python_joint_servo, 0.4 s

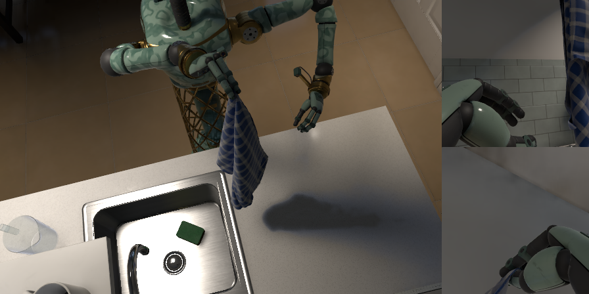R joints 138 6 85 67 24 41 -86, 492 75 1590, 91 39 -17, 16 7 99, 0, tips 9 38 104, 18 39 104, 2 43 108. L joints 17 105 125 115 65 -42 -121, 393 263 1168, 47 -76 -45, -79 -14 -60, 23, tips 13 -22 104, 18 -58 105, 3 -58 105. Torso joints 837. Camera 874 36 2182, -42 -1 -91, 21 97 -11
right.servo_j([2.417, 0.111, 1.487, 1.177, 0.419, 0.712, -1.504])
right.gripper.move(0.000)
right.move_thumb(0.009, 0.038, 0.104)
right.move_index(0.018, 0.039, 0.104)
right.move_middle(0.002, 0.043, 0.108)
left.servo_j([0.305, 1.824, 2.182, 2.005, 1.132, -0.731, -2.112])
left.gripper.move(0.023)
left.move_thumb(0.013, -0.022, 0.104)
left.move_index(0.018, -0.058, 0.105)
left.move_middle(0.003, -0.058, 0.105)
torso.move(0.837)

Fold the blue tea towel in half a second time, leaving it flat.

right.servo_j([2.427, 0.060, 1.461, 1.109, 0.442, 0.764, -1.538])
right.move_thumb(0.016, 0.066, 0.088)
right.move_index(0.015, 0.021, 0.094)
right.move_middle(0.005, 0.028, 0.099)
left.servo_j([0.652, 1.694, 2.305, 2.124, 1.280, 0.048, -1.819])
left.gripper.move(0.024)
left.move_thumb(0.013, -0.021, 0.104)
left.move_middle(0.004, -0.058, 0.106)
torso.move(0.836)
